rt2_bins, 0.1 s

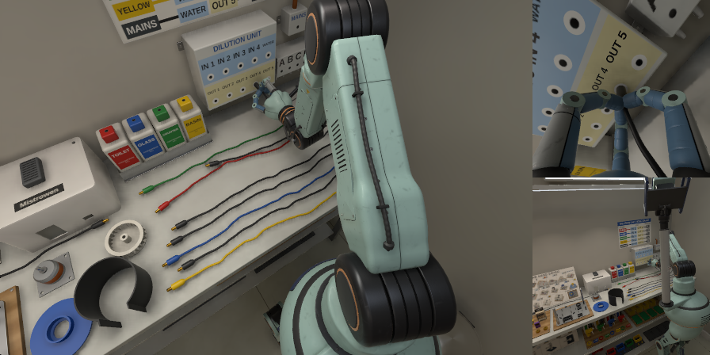R 631 -181 132, 100 0 -7, -7 -1 -100, 0, tips 0 -4 130, 9 5 131, -9 5 131. Base. Head -32 58. Camera 23 174 695, 45 -28 -85, -53 -85 0

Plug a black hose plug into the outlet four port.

0 121 128 128 128 128 128 255 128 121 130 134 132 131 122 132 131 128 128 128 128 128
